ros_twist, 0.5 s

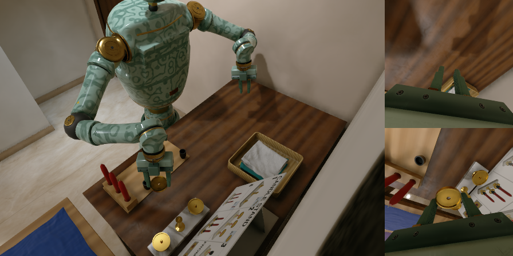R 507 -418 181, 14 -15 -98, 73 68 0, 58. L 438 206 179, 19 1 -98, 87 46 18, 24. Base. Camera 897 -651 897, -48 50 -72, 74 67 -2

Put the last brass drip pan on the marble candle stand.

right_twist: {linear: {x: 0.178, y: -0.034, z: 0.005}, angular: {x: 0.01, y: -0.01, z: 0.42}}
right_gripper: {position: 0.052}
left_twist: {linear: {x: 0.000, y: 0.000, z: 0.000}, angular: {x: 0.00, y: 0.00, z: 0.00}}
left_gripper: {position: 0.024}
cmd_vel: {linear: {x: 0.000, y: 0.000}, angular: {z: 0.000}}
